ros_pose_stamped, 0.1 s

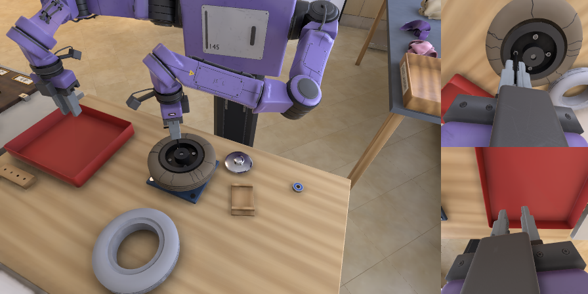R 431 -420 172, 0 0 -100, 0 -100 0, 25. L 427 -104 144, 0 0 -100, 90 43 0, 8. Base. Camera 898 123 637, -67 -13 -73, -22 98 2
right_pose: {position: {x: 0.4309, y: -0.4200, z: 0.1717}, orientation: {x: 1.000, y: 0.002, z: 0.000, w: 0.000}}
right_gripper: {position: 0.0245}
left_pose: {position: {x: 0.4265, y: -0.1044, z: 0.1442}, orientation: {x: -0.534, y: -0.845, z: -0.001, w: 0.001}}
left_gripper: {position: 0.0081}
base: {forward: 0.0000, left: 0.0000, turn_left: 0.000}

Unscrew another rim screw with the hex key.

right_pose: {position: {x: 0.4311, y: -0.4199, z: 0.1716}, orientation: {x: 1.000, y: 0.002, z: -0.001, w: 0.000}}
left_pose: {position: {x: 0.4294, y: -0.1030, z: 0.1450}, orientation: {x: -0.239, y: -0.971, z: -0.001, w: 0.001}}
left_gripper: {position: 0.0000}
base: {forward: -0.0001, left: 0.0000, turn_left: 0.000}
